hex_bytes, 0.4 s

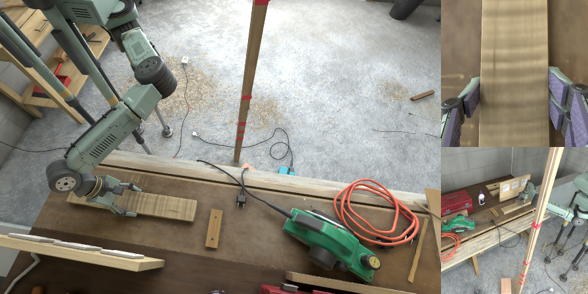R -309 755 171, 42 91 -6, -15 0 -99, 70. Camera 781, 0 89 45, 100 0 0

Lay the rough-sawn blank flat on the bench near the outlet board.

8478277BD8008008008AD
